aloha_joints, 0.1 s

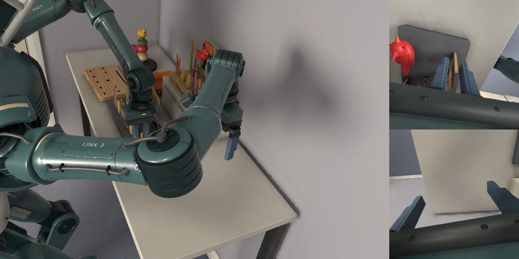R joints 121 54 -110 96 -72 93 -141, 468 -293 240, 0 0 -100, 0 100 0, 110. L joints 116 0 -128 96 -62 54 -20, 404 -25 76, -1 0 -100, -99 12 1, 20. Torso joints 355. Base. Camera 15 -776 783, 49 61 -62, 82 -56 10
[2.018, 0.002, -2.226, 1.669, -1.078, 0.942, -0.344, 0.19, 2.107, 0.936, -1.927, 1.670, -1.255, 1.625, -2.456, 1.00, 0.355, 0.000, 0.000, 0.000]

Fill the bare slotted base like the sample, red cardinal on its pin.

[2.018, 0.002, -2.226, 1.669, -1.078, 0.943, -0.345, 0.00, 2.107, 0.936, -1.927, 1.670, -1.255, 1.625, -2.456, 1.00, 0.355, 0.000, 0.000, 0.000]
